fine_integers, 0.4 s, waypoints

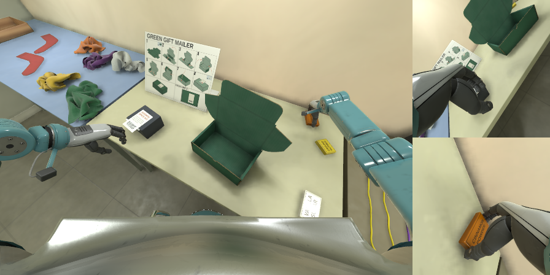R 608 -553 17, -9 -33 -94, 97 -25 0, 85, tips 15 -1 124, 21 99 125, 4 99 125. L 365 315 151, 13 0 -99, -71 70 -9, 37, tips 15 -21 124, 21 -73 125, 4 -73 125. Base. Head 0 57. Camera 132 0 566, 54 0 -84, 0 -100 0
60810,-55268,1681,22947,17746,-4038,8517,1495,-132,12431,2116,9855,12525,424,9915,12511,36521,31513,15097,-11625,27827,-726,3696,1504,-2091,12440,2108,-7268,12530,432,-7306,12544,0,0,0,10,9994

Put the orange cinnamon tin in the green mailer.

60784,-55286,13743,22945,17745,-4037,7042,1594,1700,12528,2047,8643,12713,432,9283,12529,36516,31514,15097,-11625,27827,-728,3736,1527,-2024,12441,2107,-7336,12529,431,-7301,12548,1,-2,-1,7,9994
